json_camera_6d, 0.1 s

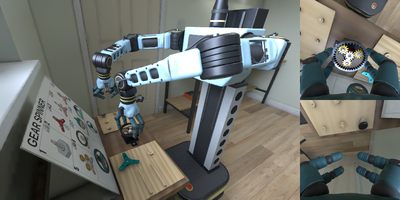R -237 -16 793, -9 74 67, -94 16 -31, 27, tips 19 -21 109, 19 22 109, -19 21 109, -19 -21 109. L -86 124 614, -1 89 46, 80 28 -53, 73, tips 19 44 131, 19 -46 131, -19 -45 131, -19 43 131. Base. Camera 449, 3 -89 -46
{"right": {"position": [-0.237, -0.016, 0.793], "rotation": [0.335, 0.655, -0.677, -0.937, 0.159, -0.310], "gripper": 0.027, "thumb": [0.019, -0.021, 0.109], "index": [0.019, 0.022, 0.109], "middle": [-0.019, 0.021, 0.109], "ring": [-0.019, -0.021, 0.109]}, "left": {"position": [-0.086, 0.124, 0.614], "rotation": [0.596, -0.361, 0.717, 0.803, 0.278, -0.528], "gripper": 0.073, "thumb": [0.019, 0.044, 0.131], "index": [0.019, -0.046, 0.131], "middle": [-0.019, -0.045, 0.131], "ring": [-0.019, 0.043, 0.131]}, "base": [0.000, 0.000, 0.000]}

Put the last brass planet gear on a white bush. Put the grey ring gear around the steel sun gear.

{"right": {"position": [-0.236, -0.016, 0.793], "rotation": [0.335, 0.656, -0.676, -0.937, 0.159, -0.310], "gripper": 0.027, "thumb": [0.019, -0.021, 0.109], "index": [0.019, 0.022, 0.109], "middle": [-0.019, 0.021, 0.109], "ring": [-0.019, -0.021, 0.109]}, "left": {"position": [-0.086, 0.128, 0.617], "rotation": [0.605, -0.346, 0.717, 0.796, 0.277, -0.538], "gripper": 0.058, "thumb": [0.019, 0.029, 0.130], "index": [0.020, -0.022, 0.129], "middle": [-0.018, -0.022, 0.129], "ring": [-0.018, 0.022, 0.129]}, "base": [0.000, 0.000, 0.000]}
